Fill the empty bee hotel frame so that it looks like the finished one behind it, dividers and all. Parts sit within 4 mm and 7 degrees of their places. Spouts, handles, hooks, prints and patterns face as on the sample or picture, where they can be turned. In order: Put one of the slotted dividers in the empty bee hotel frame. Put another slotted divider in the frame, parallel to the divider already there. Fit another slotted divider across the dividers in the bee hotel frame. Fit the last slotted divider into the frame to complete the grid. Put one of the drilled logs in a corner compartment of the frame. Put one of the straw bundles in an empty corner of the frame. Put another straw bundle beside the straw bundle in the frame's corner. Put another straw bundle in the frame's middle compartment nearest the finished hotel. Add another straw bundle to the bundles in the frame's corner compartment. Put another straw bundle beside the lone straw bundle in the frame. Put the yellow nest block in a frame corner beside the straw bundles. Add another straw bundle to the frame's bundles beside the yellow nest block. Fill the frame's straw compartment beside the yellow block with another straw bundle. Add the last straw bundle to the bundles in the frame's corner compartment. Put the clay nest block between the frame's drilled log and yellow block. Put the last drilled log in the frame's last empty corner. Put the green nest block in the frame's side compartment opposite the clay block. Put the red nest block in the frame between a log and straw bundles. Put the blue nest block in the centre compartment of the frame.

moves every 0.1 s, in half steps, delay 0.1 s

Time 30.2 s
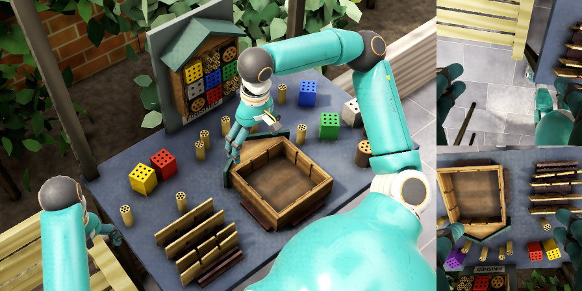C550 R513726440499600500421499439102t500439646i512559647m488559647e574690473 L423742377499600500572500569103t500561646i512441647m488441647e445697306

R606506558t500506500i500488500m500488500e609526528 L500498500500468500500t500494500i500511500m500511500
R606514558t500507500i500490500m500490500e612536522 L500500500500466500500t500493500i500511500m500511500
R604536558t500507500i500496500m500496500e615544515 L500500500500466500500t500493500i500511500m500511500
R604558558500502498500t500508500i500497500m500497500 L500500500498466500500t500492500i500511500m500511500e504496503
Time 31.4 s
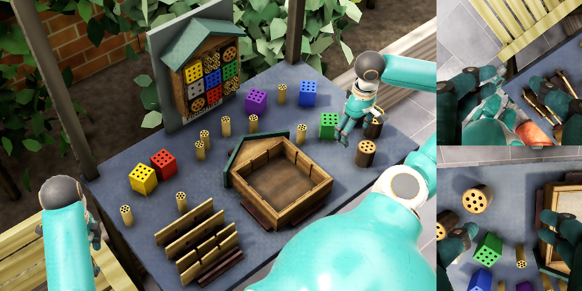C550 R582766479499600499420499440071t500455645i512543647m488543647e652722463 L423742377499600500504500600034t500530646i512478647m488478647e448694307

R561576534500500500500 L498502500498474500500t500490496i500509497m500509497
R535564520e516512474 L498502500500480500500t500497499i500502499m500502499
R515542509 L500500500500486500500t500489497i500506498m500506498
R504520503 Lt500484495i500510497m500510497
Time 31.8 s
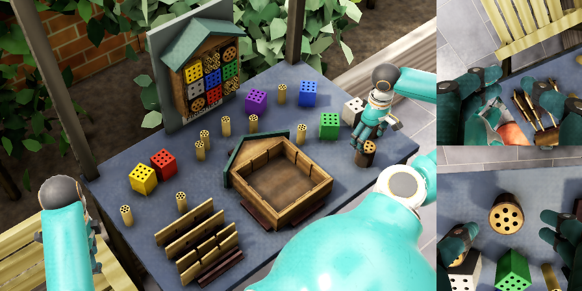C550 R594782486499600499420499440071t500455646i512543647m488543647e661726450 L423742377500600500484500599019t500520644i512484645m488484645e448694307

Lt500501501i500497501m500497501
Lt500506503
Lt500508504
Li500496501m500496501
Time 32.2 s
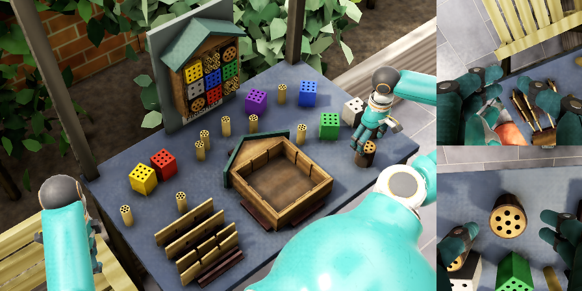C550 R594783486499600500420499440071t500455646i512543647m488543647e661726450 L423742377500600499484501599018t500519644i512484646m488484646e448694307

hold
L500500500500498500500
L500504498502496500500
L499508496503492496500e491514490
L499512494503488494500e486522488
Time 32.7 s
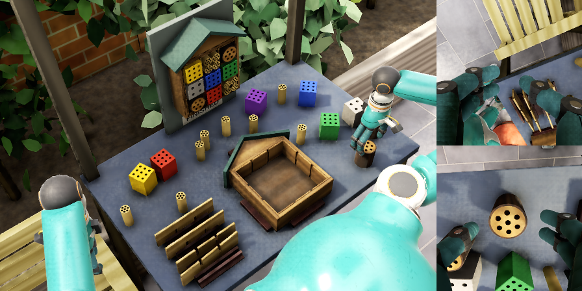C550 R594783486499600500420499440071t500455646i512543647m488543647e661726450 L423743376500600500482500598022t500520646i512481646m488481646e448694307

L499518494505486493500e485526483
L503522496506484491500e481530483
L504526499506482489500e476536484
R500502500 L508530503506482487500e474544486
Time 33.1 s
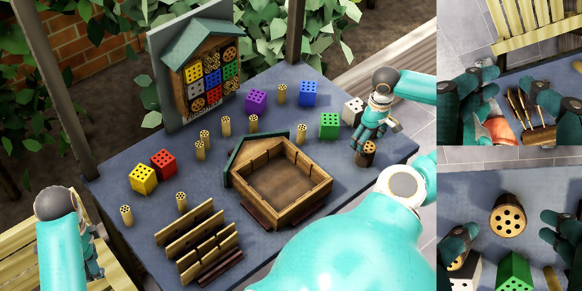C550 R594783486499600500420499440071t500455646i512543647m488543647e661726450 L423746375505600504472498596022t500520646i512481646m488481646e444700304

L511534508504482487500e469550491
L516538515503480484500e466552498
L525538522503482484500e465552504
L532538530501484484500e461554514
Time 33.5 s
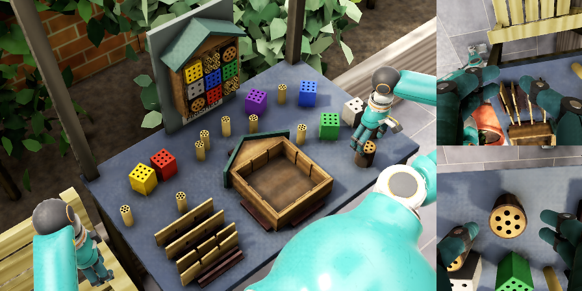C550 R594783486499600500420499440071t500455646i512543647m488543647e661726450 L425754377515598509458498591022t500520646i512481646m488481646e438710302

L537536536499486484500e459552526
L543534544494488485500
L551530547494492489500
L555526546491494490500e467530553
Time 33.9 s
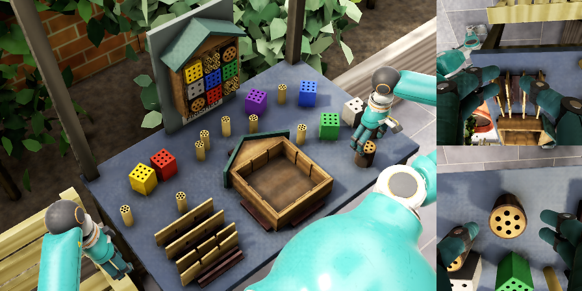C550 R594783486499600500420499440071t500455646i512543647m488543647e661726450 L434762385526596510448505585022t500520646i512481646m488481646e429722307

L559520546491496494500e470522560
L564516545490496498500e475514567
L563514539488498500500e479510567
L561508534487498504500e484500572
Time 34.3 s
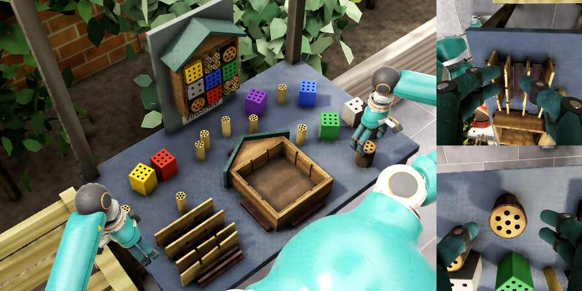C550 R594783486499600500420499440071t500455646i512543647m488543647e661726450 L447767395529595504445513583022t500520646i512481646m488481646e422727320

L558506530489498508500e491490569
L553506523488500510500e496484564
L548504516490500513500e500480561
L540502513492500513500e503478553
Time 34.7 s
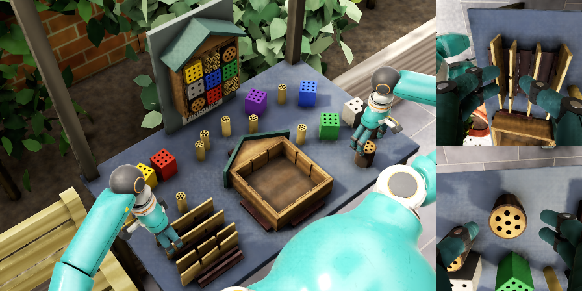C550 R594783486499600500420499440071t500455646i512543647m488543647e661726450 L460769402524597495444518581022t500520646i512481646m488481646e420726336

L533502509492498513500e506480550
L527502507494498511500e508480540
L522500504496500512500e507480530
L516500503497500508500e508484526
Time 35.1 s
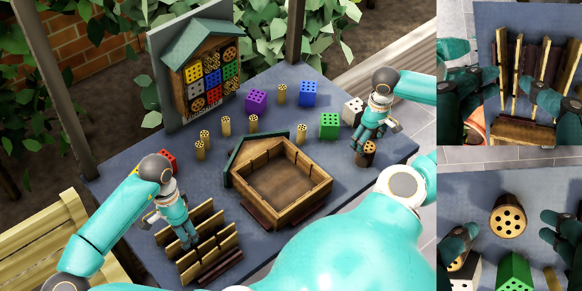C550 R594783486499600500420499440071t500455646i512543647m488543647e661726450 L467769404514598489441517579022t500520646i512481646m488481646e421721347

L510500502497498506500e504490515
L504500501
hold
hold
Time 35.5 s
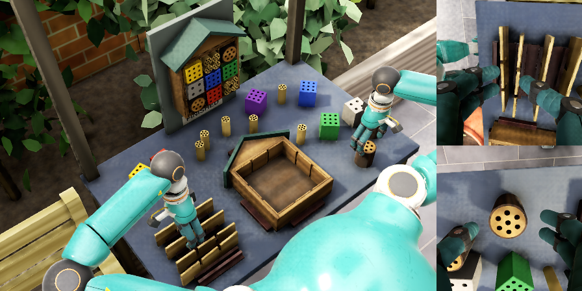C550 R594783486499600500420499440071t500455646i512543647m488543647e661726450 L470769404510599487440516578022t500520646i512481646m488481646e422719351

L500504500
L502508500
L502518500500502500500
L500530500
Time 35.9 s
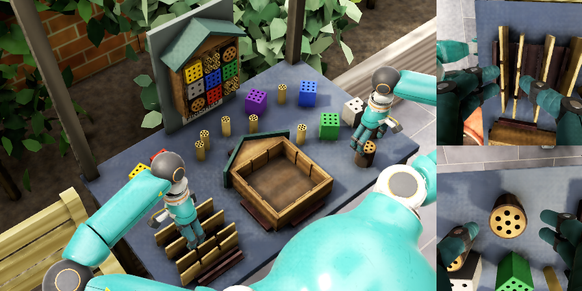C550 R594783486499600500420499440071t500455646i512543647m488543647e661726450 L470771404510599487440516579022t500520646i512481646m488481646e422720351

L500540500
L500544500
L500540500
L500534500
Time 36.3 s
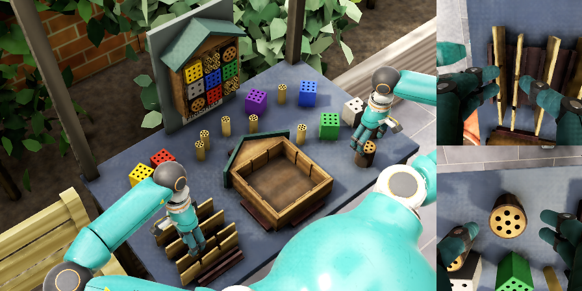C550 R594783486499600500420499440071t500455646i512543647m488543647e661726450 L470780404510599487440516579022t500520646i512481646m488481646e421723351

L500522500
L500512500
hold
hold
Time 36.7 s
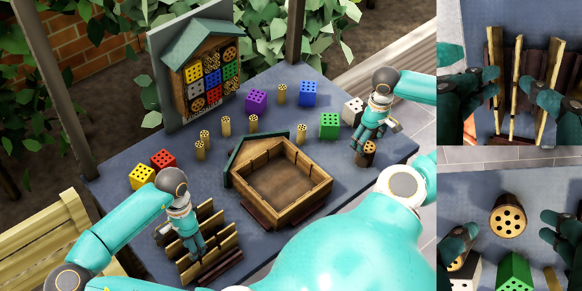C550 R594783486499600500420499440071t500455646i512543647m488543647e661726450 L470784404509599487440516579022t500520646i512481646m488481646e420725352

hold
L519504517t500495500i500504500m500504500
L539510537e509498556
L542518539t500495500i500504500m500504500
L534524530t500495500i500504500m500504500
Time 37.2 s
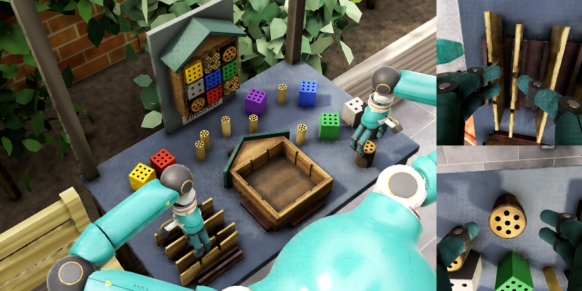C550 R594783486499600500420499440071t500455646i512543647m488543647e661726450 L474785408510599487440516579016t500517646i512484646m488484646e421725358

L517526517502500500500t500495500i500504500m500504500
L503524505t500495500i500504500m500504500
L500516500t500495500i500504500m500504500
L500508500t500495500i500504500m500504500
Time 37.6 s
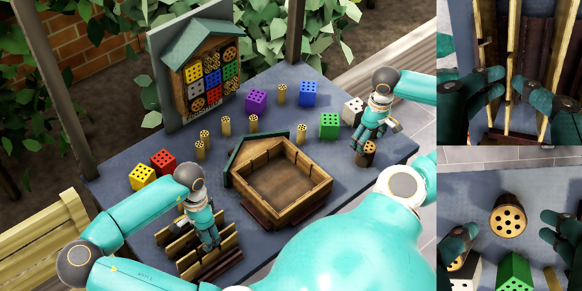C550 R594783486499600500420499440071t500455646i512543647m488543647e661727450 L478790413509599488440515579006t500511646i512488646m488488646e422728365

L500502500t500499500i500501500m500501500
Lt500491495i500507497m500507497
Lt500483490i500514493m500514493
L500500500t500477486i500518491m500518491
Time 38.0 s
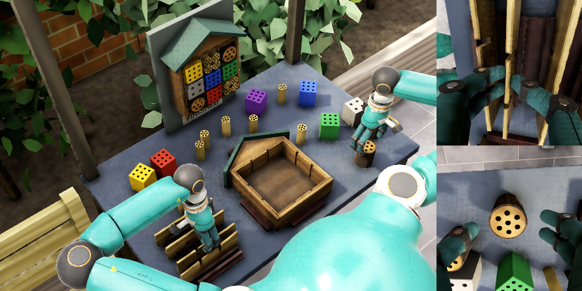C550 R594783486499600500420499440071t500455646i512543647m488543647e661727450 L478791413509599488440515579003t500509646i512489647m488489647e422728365

L502492502
L507480505i500518492
L525458520t500479488
L547436536m500518492
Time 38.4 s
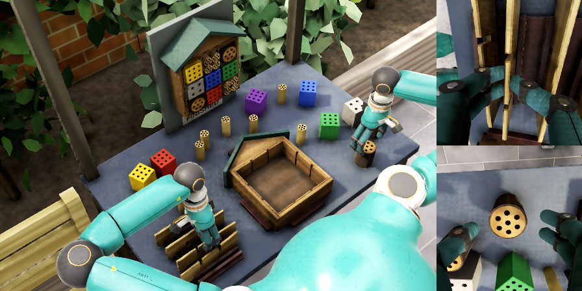C550 R594783486499600500420499440071t500455646i512543647m488543647e661727450 L479789413509599488440515579000t500507644i512490646m488490646e423727366

L568430554
L583438564
L592458572e567472596
L592482572e574480591
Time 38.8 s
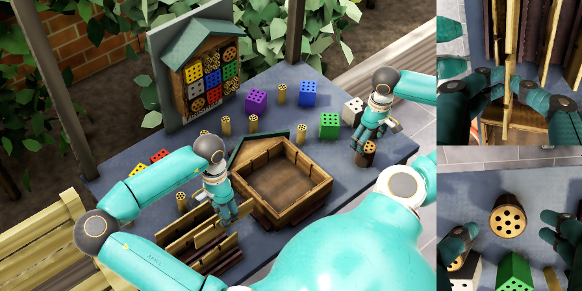C550 R594783486499600500420499440071t500455646i512543647m488543647e661726450 L493775424509599488441515579000t500507645i512490646m488490646e432720382

L592496572
L592500572
L592498572
L590500570
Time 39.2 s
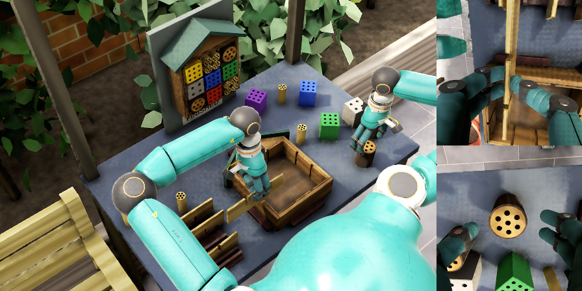C550 R594783486499600500420499440071t500455646i512543647m488543647e661726450 L514772440509599487441516579000t500507645i512490646m488490646e450718402

L581500564
L566500553
L543500533
L520500515
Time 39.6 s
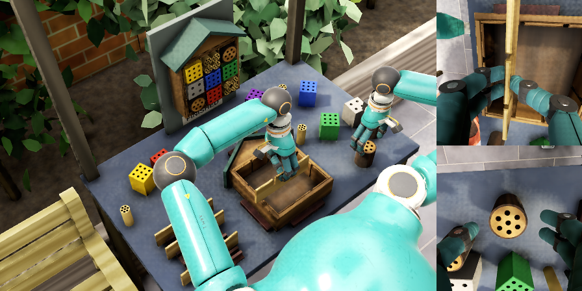C550 R594783486499600500420499440071t500455646i512543647m488543647e661726450 L531772454509599487441516579000t500507645i512490646m488490646e469719414

L505500507
L502500502
hold
hold
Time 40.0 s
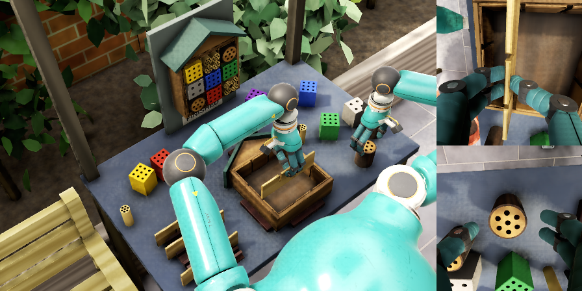C550 R594783486499600500420499440071t500455646i512543647m488543647e661726450 L534772456510599488441516579000t500507645i512490646m488490646e472719415

hold
L499502504
L503504509
L505506509498500502500
L503506509
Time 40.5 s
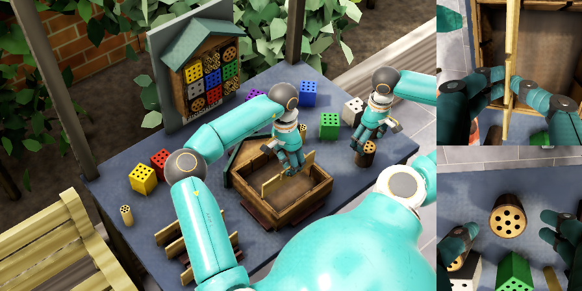C550 R594783486499600500420499440071t500455646i512543647m488543647e661726450 L535773458509599487441516579000t500507645i512490646m488490646e474719416

L501508504
L500510500
L500512500
L500512500
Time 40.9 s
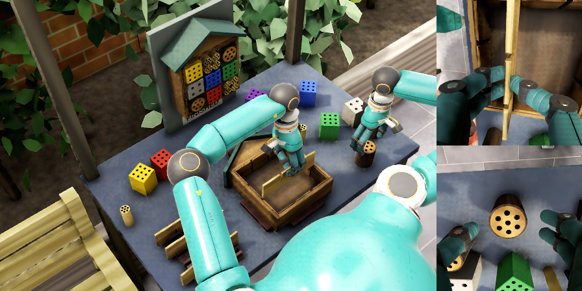C550 R594783486499600500420499440071t500455646i512543647m488543647e661726450 L535775458509599487440516579000t500507645i512490646m488490646e474720416

L500512500
L500508500
L500504500
hold
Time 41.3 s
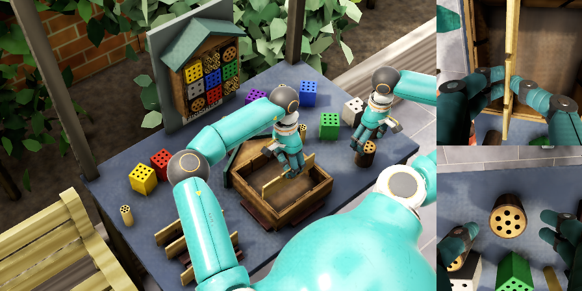C550 R594783486499600500420499440071t500455646i512543647m488543647e661726450 L535777458509599487440516579000t500507645i512490646m488490646e474721416

hold
L500512500
L500524500
L500534500
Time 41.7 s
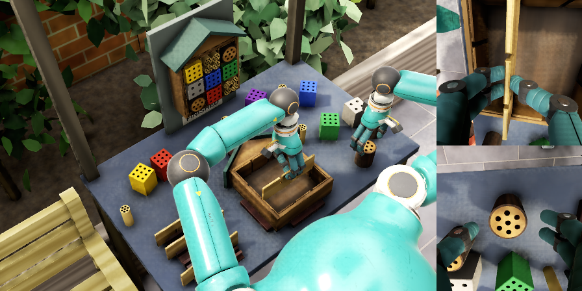C550 R594783486499600500420499440071t500455646i512543647m488543647e661726450 L535779458509599487440516579000t500507645i512490646m488490646e474722417

L500538500
L498538500
L498534500t500480489i500518491m500518491
L500524500
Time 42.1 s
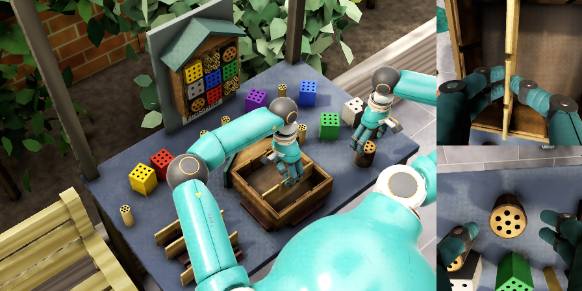C550 R594783486499600500420499440071t500455646i512543647m488543647e661726450 L535787458509599487440516579000t500507645i512490646m488490646e473726417

L500516500
hold
L500502500
hold
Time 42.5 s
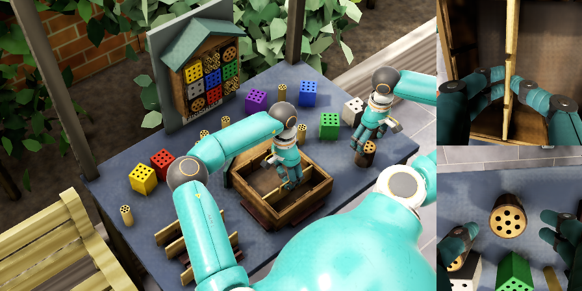C550 R594783486499600500420499440071t500455646i512543647m488543647e661726450 L535790458509599487440516579000t500507645i512490646m488490646e473728418

hold
Lt500489495i500509496m500509496
Lt500499500i500501500m500501500
Lt500501500i500499500m500499500
Lt500502500i500497500m500497500
Lt500503499i500497499m500496499
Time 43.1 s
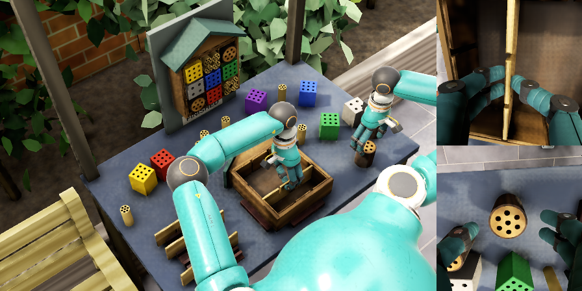C550 R594783486499600500420499440071t500455646i512543647m488543647e661726450 L535790458509599487440516579004t500510646i512489647m488489646e473728418

Lt500509500i500492500m500492500
Lt500509500m500494500
Li500496501
hold
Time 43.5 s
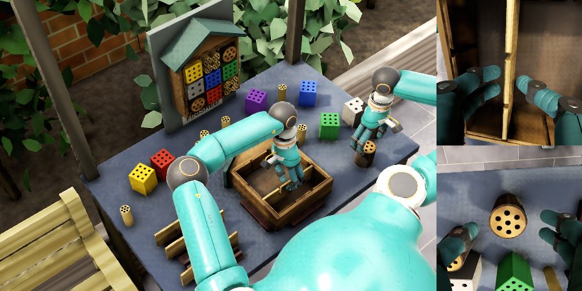C550 R594783486499600500420499440071t500455646i512543647m488543647e661726450 L535790458509599487440516579020t500519645i512481646m488482646e473728418

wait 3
L500498500
L500494500
L500484500
L500472498
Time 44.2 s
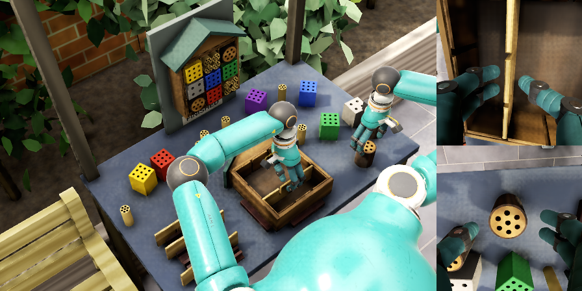C550 R594783486499600500420499440071t500455646i512543647m488543647e661726450 L535790458509599487440516579021t500520645i512481647m488481646e473728418

L489470490
L474476475
L453484456
L432494434
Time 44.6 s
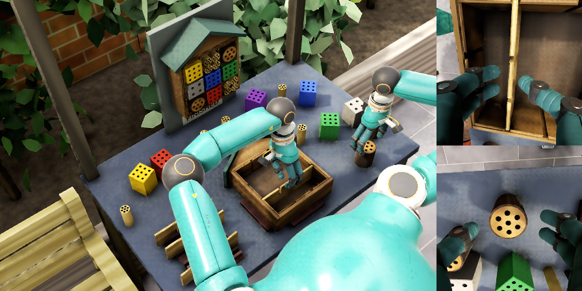C550 R594783486499600500420499440071t500455646i512543647m488543647e661726450 L532784456509599487440516579021t500520645i512481647m488481646e469725416

L418500420
L415500415
L413498415498498500500e408488420
L413500415
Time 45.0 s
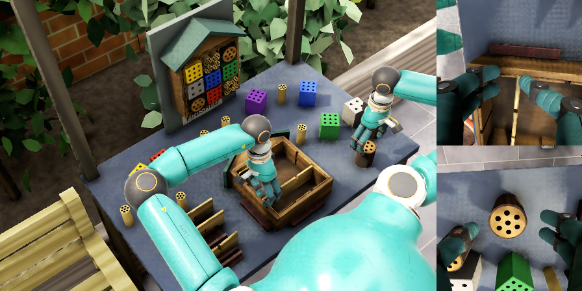C550 R594783486499600500420499440071t500455646i512543647m488543647e661726450 L515783439509599488440515579021t500520645i512481647m488481646e449723403

L413500415498498500500
L411500414
L411498414500500500500
L412500417
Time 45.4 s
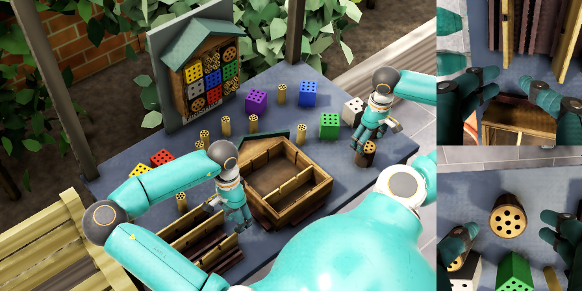C550 R594783486499600499420499440071t500455646i512543647m488543647e661726450 L496783420510599488439516578021t500520645i512481647m488481646e431722382

L418500422
L428500431498498500500e474496388
L446500448
L470500471
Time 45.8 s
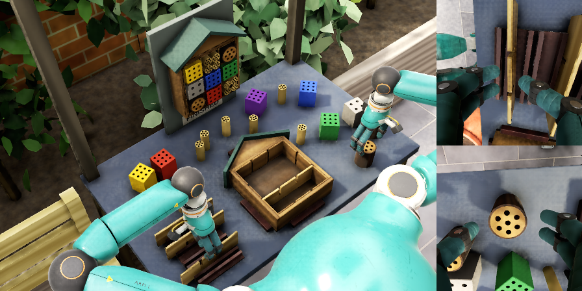C550 R594783486499600500420499440071t500455646i512543647m488543647e661726450 L477783403510599488439516577021t500520645i512481647m488481646e421722355

L486500488
hold
L500500500
hold
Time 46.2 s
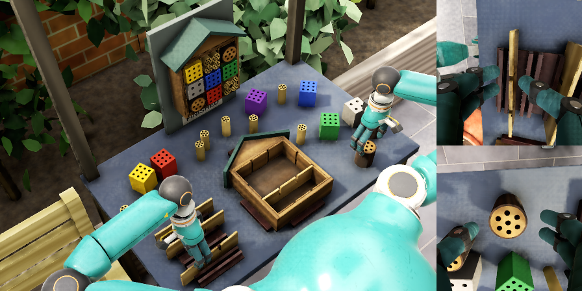C550 R594783486499600500420499440071t500455646i512543647m488543647e661726450 L473783399510599488439516577021t500520645i512481647m488481646e420722348

hold
L518504515500498500500t500496501i500506500m500504501
L534510528500496500500
L536520530500496500500t500495500i500506500m500504500
L529528523502496500500t500494500i500506500m500506500
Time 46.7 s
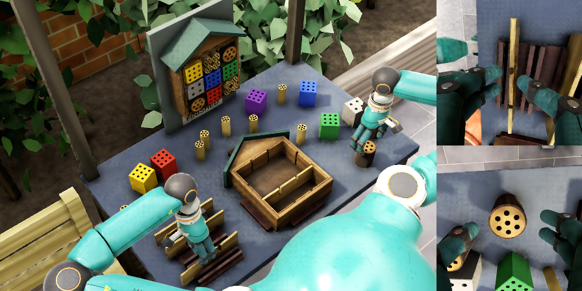C550 R594783486499600500420499440071t500455646i512543647m488543647e661726450 L477784402510599488437516576015t500517646i512485647m488484647e421723354

L514528512t500494500i500506500m500506500
L504524503t500494500i500506500m500505500
L500516500500500500500t500494500i500506500m500506500
L500508500t500499499i500501499m500506500
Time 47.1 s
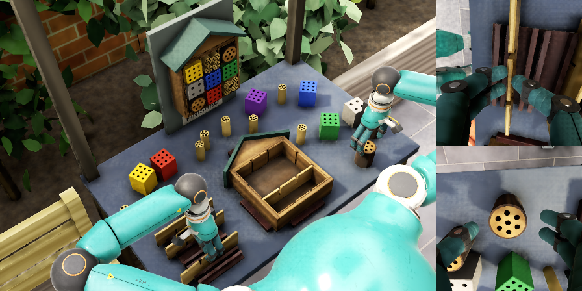C550 R594783486499600500420499440071t500455646i512543647m488543647e661726450 L481790405510599488436515575004t500511646i512490648m488490647e421726360

Lt500494497i500507497m500504498
Lt500485492i500514493m500511494
Lt500476487i500519491m500516491
L500498500t500475486i500520490m500518491
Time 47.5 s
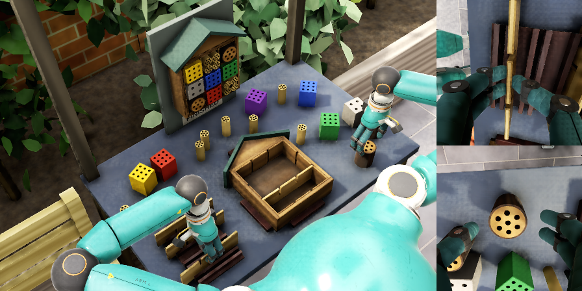C550 R594783486499600500420499440071t500455646i512543647m488543647e661726450 L481791405510599488436515575001t500510646i512492647m488491647e421726360

L500492500m500518491
L500478500
L505454507
L511432518e514462514
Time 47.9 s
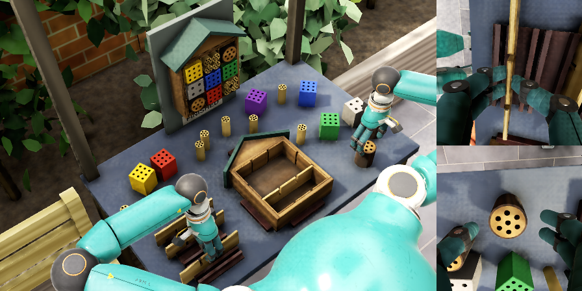C550 R594783486499600500420499440071t500455646i512543647m488543647e661726450 L481789405510599488436515575000t500509645i512492647m488492647e422725360

L529428543
L547438569500502500500
L559464587
L565486596500502500500
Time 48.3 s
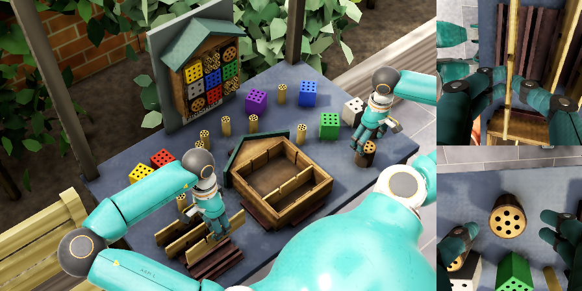C550 R594783486499600500420499440071t500455646i512543647m488543647e661726450 L487774414510599489437515576000t500509645i512492647m488492647e427718370

L571498601500504500500
L570500603e575496597
L570500603502502500500
L569500600502502500500
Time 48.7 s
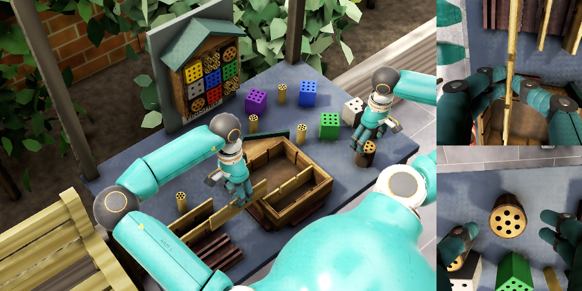C550 R594783486499600500420499440071t500455646i512543647m488543647e661726450 L502772436510599487438516577000t500509645i512492647m488492647e441717393

L568502602502504500500
L567502600
L562504591
L552504577504502501500
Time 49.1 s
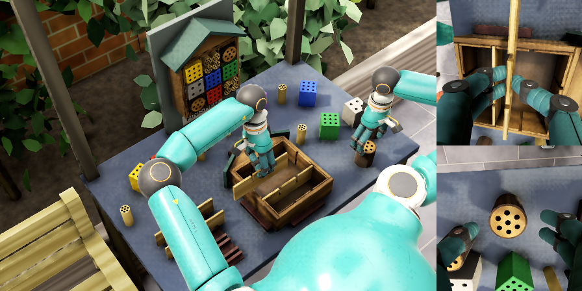C550 R594783486499600500420499440071t500455646i512543647m488543647e661726450 L517772458509599487440516578000t500509645i512492647m488492647e462719411

L532504550
L514502525
L504502511
hold
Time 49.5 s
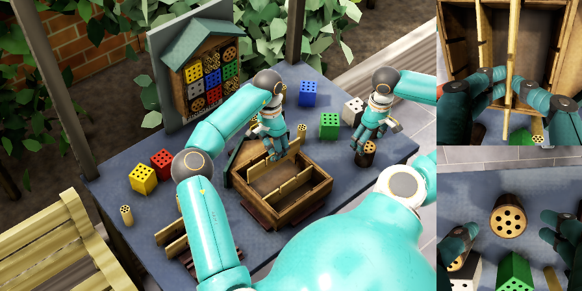C550 R594783486499600500420499440071t500455646i512543647m488543647e661726450 L526773470509599488441515579000t500509645i512492647m488492647e477721417

hold
hold
hold
L498504500500498502500
L500508500
